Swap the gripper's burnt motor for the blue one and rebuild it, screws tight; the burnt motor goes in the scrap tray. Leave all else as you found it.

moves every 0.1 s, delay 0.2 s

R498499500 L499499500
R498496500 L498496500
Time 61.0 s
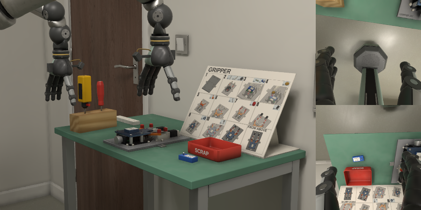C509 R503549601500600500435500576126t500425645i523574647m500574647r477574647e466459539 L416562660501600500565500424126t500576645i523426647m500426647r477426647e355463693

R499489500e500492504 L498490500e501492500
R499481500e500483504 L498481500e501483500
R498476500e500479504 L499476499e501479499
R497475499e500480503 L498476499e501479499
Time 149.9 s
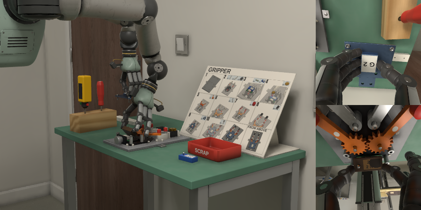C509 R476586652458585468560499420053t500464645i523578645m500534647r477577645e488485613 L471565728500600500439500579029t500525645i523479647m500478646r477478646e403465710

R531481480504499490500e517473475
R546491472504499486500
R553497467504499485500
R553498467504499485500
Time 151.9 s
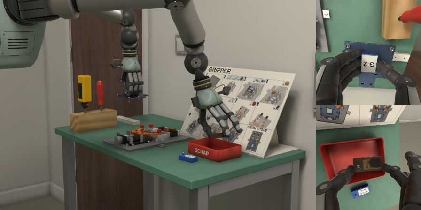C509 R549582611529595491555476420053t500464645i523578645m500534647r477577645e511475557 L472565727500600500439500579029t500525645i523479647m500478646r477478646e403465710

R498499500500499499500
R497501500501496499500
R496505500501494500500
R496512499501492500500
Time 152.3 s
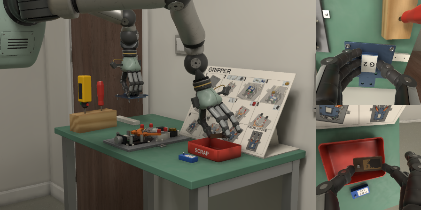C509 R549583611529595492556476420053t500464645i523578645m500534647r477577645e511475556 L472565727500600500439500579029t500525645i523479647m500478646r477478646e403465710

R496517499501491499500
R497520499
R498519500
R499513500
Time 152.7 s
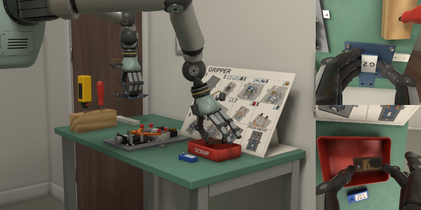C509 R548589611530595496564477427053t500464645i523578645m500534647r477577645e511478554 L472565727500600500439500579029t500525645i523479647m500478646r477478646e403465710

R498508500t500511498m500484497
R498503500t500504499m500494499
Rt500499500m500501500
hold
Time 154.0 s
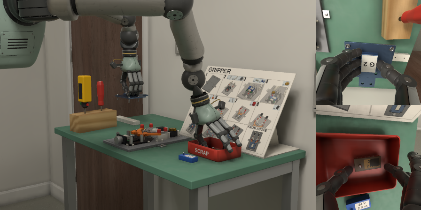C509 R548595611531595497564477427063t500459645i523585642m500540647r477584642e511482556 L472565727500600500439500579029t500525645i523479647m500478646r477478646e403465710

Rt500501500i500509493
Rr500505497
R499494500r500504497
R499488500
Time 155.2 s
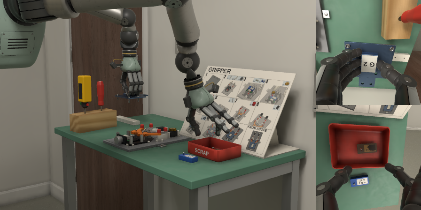C509 R538581606527596505567485427067t500457645i523602629m500541647r477602629e509475538 L472565727500600500439500579029t500525645i523479647m500478646r477478646e403465710

R480513490505499503500
R492512497
R497508500
hold
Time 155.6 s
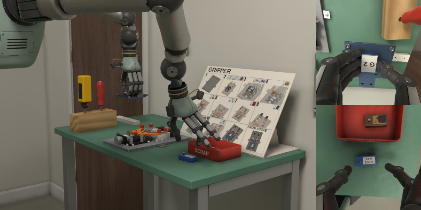C509 R525585598520596518569499428067t500457645i523602629m500541647r477602629e504480520 L472565727500600500439500579029t500525645i523479647m500478646r477478646e403465710

hold
hold
hold
hold
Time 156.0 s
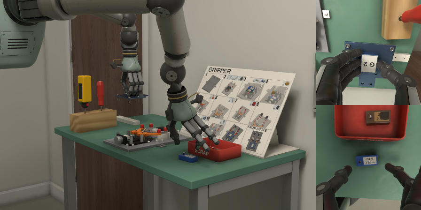C509 R524588598520596519569500428067t500457645i523602629m500541647r477602629e504480520 L472565727500600500439500579029t500525645i523479647m500478646r477478646e403465710

hold
R498499501
hold
hold
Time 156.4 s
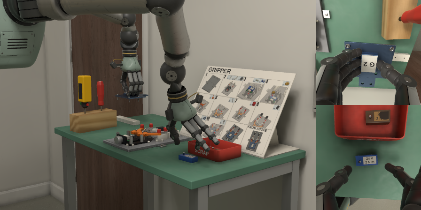C509 R524588598520596519569500428067t500457645i523602629m500541647r477602629e504480520 L472565727500600500439500579029t500525645i523479647m500478646r477478646e403465710

hold
R499503500
R498508501
R498512501
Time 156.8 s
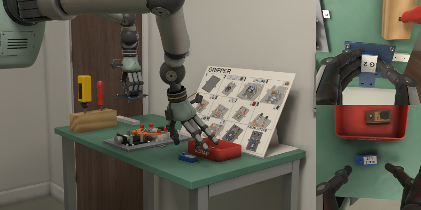C509 R524588598520596519569500428067t500457645i523602629m500541647r477602629e504480520 L472565727500600500439500579029t500525645i523479647m500478646r477478646e403465710

R498513501
R498513500
R498512500
R498510500
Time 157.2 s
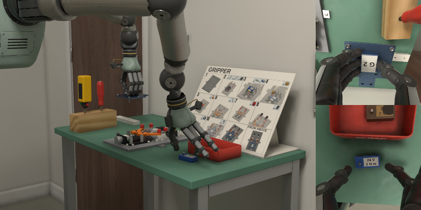C509 R523594598520596518569500428067t500457645i523602629m500541647r477602629e505482522 L472565727500600500439500579029t500525645i523479647m500478646r477478646e403465710

R498508500
R499504500
hold
hold
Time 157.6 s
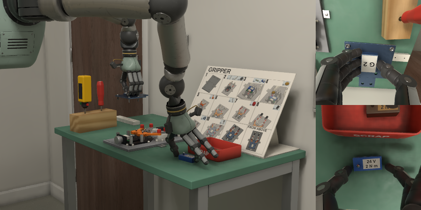C509 R523599598520596518569500428067t500457645i523602629m500541647r477602629e505484524 L472565727500600500439500579029t500525645i523479647m500478646r477478646e403465710

Rt500502500m500498500
Rt500505500m500495500
hold
Rt500505500m500495500
Rt500505500m500495500
Rt500505500m500495500
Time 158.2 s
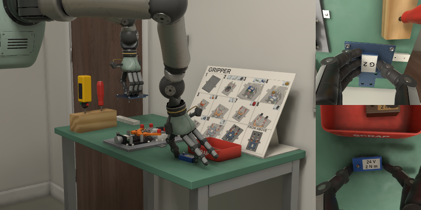C509 R523599598520596519569500428060t500460645i523602629m500538647r477602629e505485524 L472565727500600500439500579029t500525645i523479647m500478646r477478646e403465710

Rt500501500m500498500
Rt500505499i500499501m500491498r500498502
Rt500510498i500496504m500483496r500494505
Rt500514497i500493506m500479495
Ri500493506r500494505
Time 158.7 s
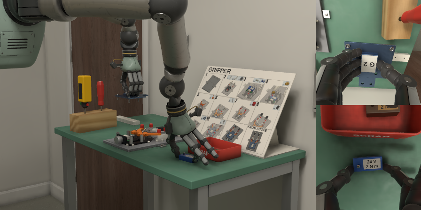C509 R523599598520596519569500428055t500463645i523602630m500535647r477602629e505485524 L472565727500600500439500579029t500525645i523479647m500478646r477478646e403465710

Rt500514497i500493505m500479495r500494505
Ri500493505r500493505
Rr500493505
Ri500494504
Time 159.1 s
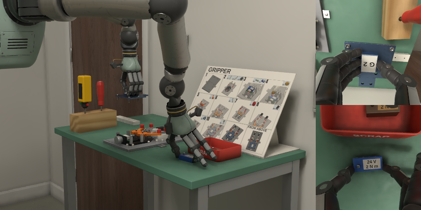C509 R523599598520596519569500428053t500464645i523593637m500534646r477594636e505485524 L472565727500600500439500579029t500525645i523479647m500478646r477478646e403465710

R498498500r500495503
R499493500
R499486501
R495475505500501501500i500498501r500497501
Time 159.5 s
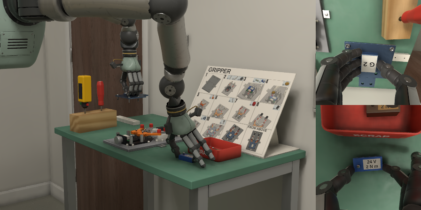C509 R523598598520596518569500428053t500464645i523587641m500534646r477587641e505485524 L472565727500600500439500579029t500525645i523479647m500478646r477478646e403465710

R489468510498501503500
R479469523494501508500r500497502
R469474536490502512500i500498501r500495502
R464476544488502514500
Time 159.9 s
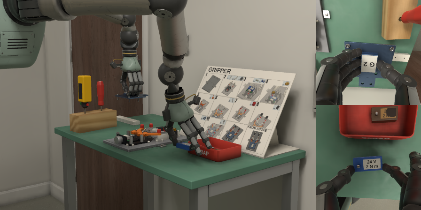C509 R520588601517597517569501427053t500464645i523585642m500534646r477583643e505481523 L472565727500600500439500579029t500525645i523479647m500478646r477478646e403465710

R461478546488502515500r500498501
R460482545488503514500i500498501r500499501
R459486546488503514500e497492577
R458491547488502515500e488490582
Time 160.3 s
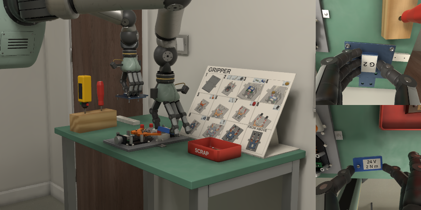C509 R505578619497600500566502425053t500464645i523583643m500534646r477579645e511476549 L472566727500600500439500579029t500525645i523479647m500478646r477478646e403465710

R459495546488502514500e481493579
R460499545488502513500i500499500r500501499e474500577
R463502542489502512500e467504573
R471510531492501509500i500499500r500500499e471508556
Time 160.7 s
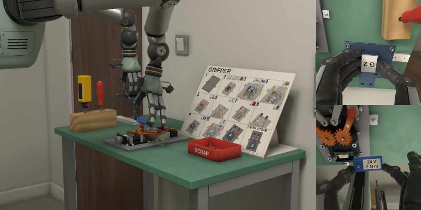C509 R489575636478596484563502422053t500464645i523582644m500534646r477578646e506472581 L472565727500600500439500579029t500525645i523479647m500478646r477478646e403465710

R481516520495501506500i500497501r500499500
R490516509
R496513502500500501500
R499508498 Lt500484495m500510497
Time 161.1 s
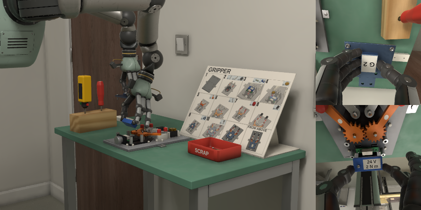C509 R476580652464589472561499421053t500464645i523579644m500534646r477578645e494476606 L471565728500600500439500579029t500525645i523479647m500478646r477478646e403465710

R500502498
hold
hold
hold
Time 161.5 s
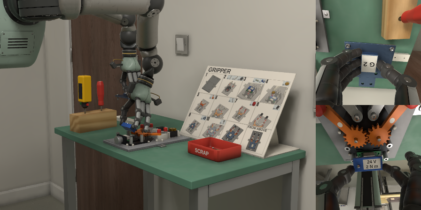C509 R475583652464589472561500421053t500464645i523578645m500534646r477578645e493479608 L472565727500600500439500579029t500525645i523479647m500479646r477479646e403465710

hold
R500499497
hold
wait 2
R500506499494504501500
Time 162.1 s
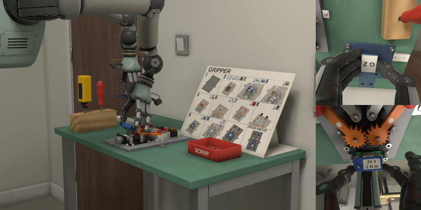C509 R476583651464589472561500421053t500464645i523578645m500534646r477578645e493479607 L472565727500600500439500579029t500525645i523479647m500479646r477479646e403465710

R501512500489507503500
R501514502490506503500
R501511504494504501500
R500507502497502500500
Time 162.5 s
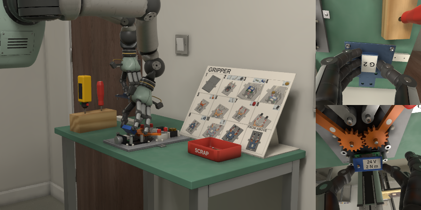C509 R476586651460585467557494418053t500464645i523578645m500534646r477578645e488483613 L472565727500600500439500579029t500525645i523479647m500479646r477479646e403465710

R500503499
R499501500
R498501500501499500500
R499501499505495502500
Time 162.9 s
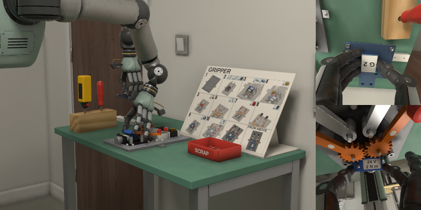C509 R477590653458583463553490416053t500464645i523578645m500534646r477578645e482488619 L471565728500600500439500579029t500525645i523479647m500479646r477479646e403465710

R501501496509492503500
R500501494511494497500
R499500495511498490500
R498499497512500486500
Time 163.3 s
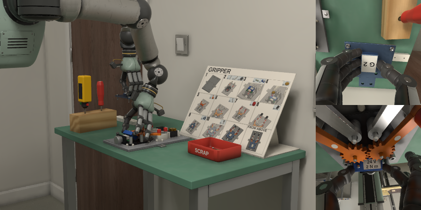C509 R477591653458584466559497419053t500464645i523578645m500534646r477578645e484487617 L471565728500600500439500579029t500525645i523479647m500479646r477479646e403465710

R497499497512501485500
R497499497511501485500
R497501497511500485500
R498502498511500485500
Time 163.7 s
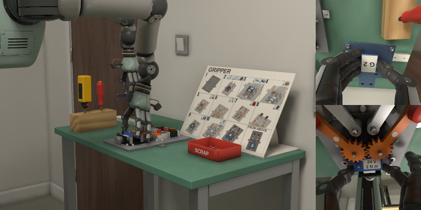C509 R477592652475595481560500420053t500464645i523578645m500534646r477578645e496482603 L472565727500600500439500579029t500525645i523479647m500479646r477479646e403465710

R498501498511500486500
R499501499510500487500
R501502500508500489500
R500503499508500489500
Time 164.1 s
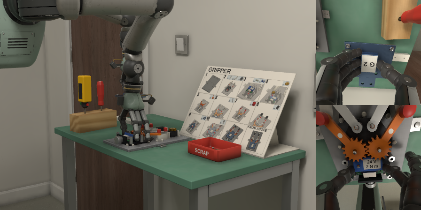C509 R476592652496600497560500420053t500464645i523578645m500534646r477578645e500479596 L472565727500600500439500579029t500525645i523479647m500479646r477479646e403465710

R497503497509500488500
R496502497509500489500
R496502497507500491500
R497501497504500495500
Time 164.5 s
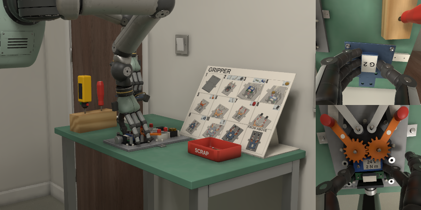C509 R477594652514599510560500420053t500464645i523578645m500534646r477578645e501480596 L472565727500600500439500579029t500525645i523479647m500479646r477479646e403465710

hold
R499499499
hold
Rt500510498m500484497
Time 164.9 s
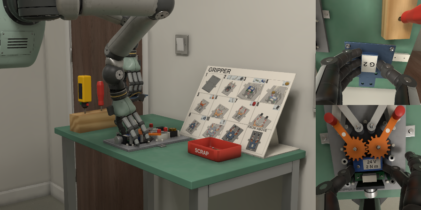C509 R476595652522596517560500420053t500464645i523578645m500534646r477578645e500481596 L472565727500600500439500579029t500525645i523479647m500479646r477479646e403465710

Rt500504499m500494499
Rt500499500m500501500
hold
Rt500499500
Rt500499500m500501500
Rt500497500m500503500
Rt500497500
Ri500502499r500502499
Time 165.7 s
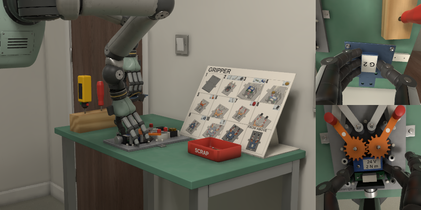C509 R476595652522596517560500420057t500462645i523578645m500536646r477578645e500481596 L472565727500600500439500579029t500525645i523479647m500479646r477479646e403465710

Ri500512494r500512494
Rt500499500i500514492r500517491
R500494499i500514492r500516490
R500486499t500488500i500515489m500498500r500514489
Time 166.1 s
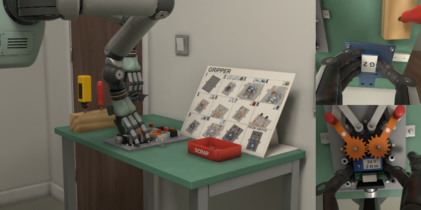C509 R476595652522596517560500420061t500460645i523585642m500539646r477585642e500481596 L472565727500600500439500579029t500525645i523479647m500479646r477479646e403465710

R500475500t500492500m500495500
R504470502t500498500m500491500
R519475508496501502500t500506500m500494500
R535486516492501504500t500509500m500495500
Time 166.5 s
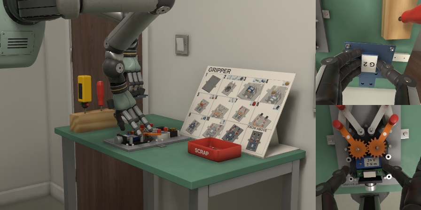C509 R476587652522596517560500420066t500452645i523600631m500536646r477601630e501477595 L472565727500600500439500579029t500525645i523479647m500479646r477479646e403465710

R544494520491501505500t500511500m500496500
R546496521491501505500t500512500
R545497521491501505500t500508500m500499500
R544498521492501505500t500503499i500501499m500493499r500499501
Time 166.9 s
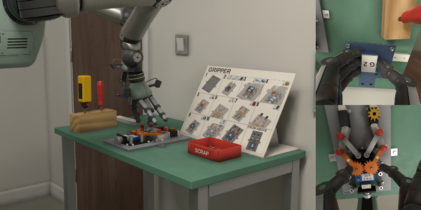C509 R492582659516599506559495420051t500461645i523601631m500529646r477602629e501472595 L472565727500600500439500579029t500525645i523479647m500479646r477479646e403465710

R541500518492501504500t500501500i500502498m500499500r500501500
R537502516492501504500t500504500e471513542
R524506511i500502498m500497500r500499501e476514532
R511508506t500508498i500499500m500489497r500496503e488517515
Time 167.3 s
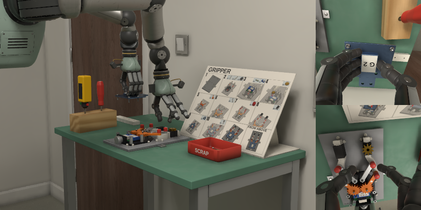C509 R510582667508599492559489420042t500467645i523600631m500526646r477604628e494475606 L472565727500600500439500579029t500525645i523479647m500479646r477479646e403465710

R503507499t500502500i500502498m500501500r500501499
Rm500505501r500504497
R499500498r500504496
R499500499500500500500i500503498
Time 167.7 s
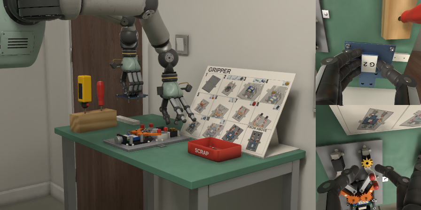C509 R515585670507599490559488420031t500472644i523598634m500520645r477598633e488480613 L471565728500600500439500579029t500525645i523479647m500479646r477479646e403465710

hold
Ri500503497
hold
Ri500502498
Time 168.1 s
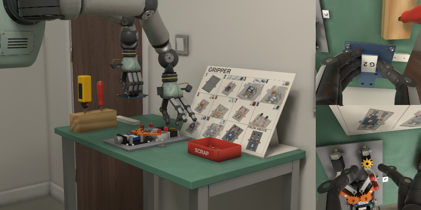C509 R515585670507599490559488420039t500471645i523600631m500527646r477602629e488480614 L472565727500600500439500579029t500525645i523479647m500479646r477479646e403465710

R499500498
R499504498
R499508497
R499510498
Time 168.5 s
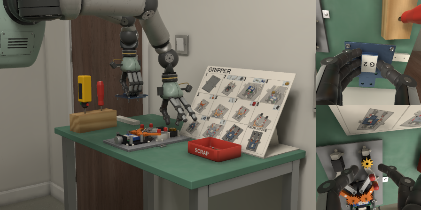C509 R515586670507599490559488420039t500471645i523602629m500527646r477602629e488480613 L472565727500600500439500579029t500525645i523479647m500479646r477479646e403465710

R499509498
R499508498e497515504
R499506498e497514502
hold
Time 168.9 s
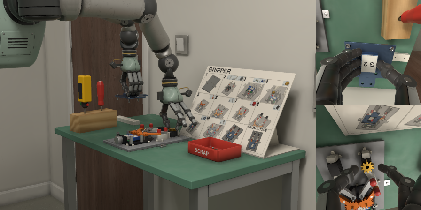C509 R515590670507599490559488420039t500471645i523603629m500527646r477602629e487483614 L472565727500600500439500579029t500525645i523479647m500479646r477479646e403465710

hold
Rt500501500m500499500
Rt500504500m500496500
Rt500505500m500495500
Rt500505500m500495500
Rt500505500m500495500
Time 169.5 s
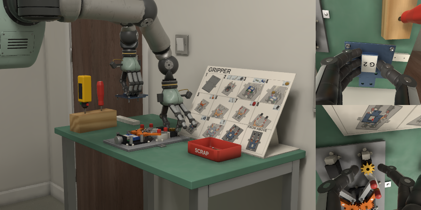C509 R515591670507599490559488420037t500472645i523603629m500526646r477602629e488486614 L472565727500600500439500579029t500525645i523479647m500479646r477479646e403465710

Rt500505500m500495500
Rt500505500m500495500
Rt500500501m500499500
Rt500503499i500499501m500495498r500499501
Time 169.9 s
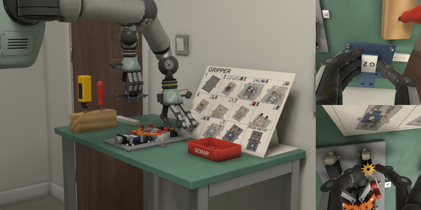C509 R515591670507599490559488420025t500477645i523603629m500520647r477602629e488486614 L472565727500600500439500579029t500525645i523479647m500479646r477479646e403465710

Rt500506497i500495504m500490496r500496503
Rt500509496i500494505m500487495r500494505
Rt500508497i500494505m500488496r500494505
Rt500508498i500494505m500488496r500494505
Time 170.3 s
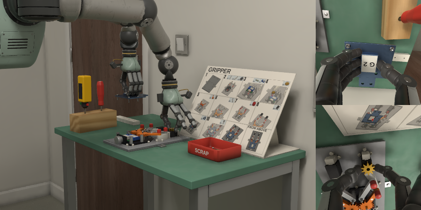C509 R515591670507599490559488420023t500478645i523601630m500519646r477601630e488486614 L472565727500600500439500579029t500525645i523479647m500479646r477479646e403465710

Ri500493505r500493505
Ri500493505r500493504
Ri500493504r500493504
R499496499i500493504r500493504
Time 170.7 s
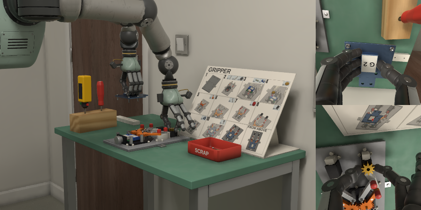C509 R515591670507599490559488420022t500479645i523593637m500518646r477594636e488486614 L472565727500600500439500579029t500525645i523479647m500479646r477479646e403465710

R499492499i500493504r500494503
R499485498i500493504r500495503
R498479497i500494503r500496503
R489479495499498502500
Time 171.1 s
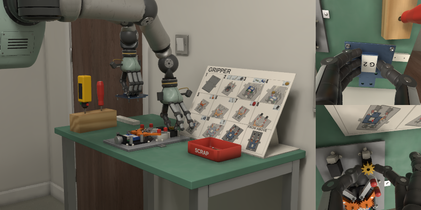C509 R515590670507599490559488420022t500479645i523585642m500518646r477585641e488485614 L472565727500600500439500579029t500525645i523479647m500479646r477479646e403465710

R475485490497497504500i500497501r500495503
R465492487496496505500
R459497486495495506500
R457499484495495507500
